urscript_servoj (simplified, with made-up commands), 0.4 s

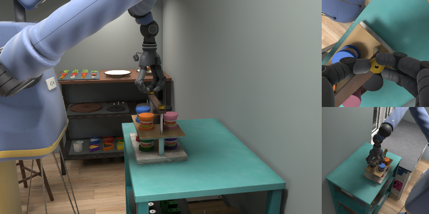R joints 124 17 -100 124 -72 27 154, 533 62 212, 0 0 -100, 71 70 0, 12, tips 0 -19 158, 15 9 156, -15 22 161. Torso joints 614. Base. Camera 454 -1282 530, 9 96 -27, 100 -9 0
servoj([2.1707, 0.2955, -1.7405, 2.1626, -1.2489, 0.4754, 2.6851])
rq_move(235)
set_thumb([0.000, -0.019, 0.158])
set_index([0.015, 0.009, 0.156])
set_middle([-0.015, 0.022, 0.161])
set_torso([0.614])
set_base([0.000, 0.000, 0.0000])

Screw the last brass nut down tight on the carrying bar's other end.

servoj([2.1696, 0.2942, -1.7398, 2.1632, -1.2505, 0.4755, 2.6921])
rq_move(211)
set_thumb([0.000, -0.028, 0.158])
set_index([0.015, 0.021, 0.157])
set_middle([-0.015, 0.030, 0.161])
set_base([0.000, 0.000, -0.0001])
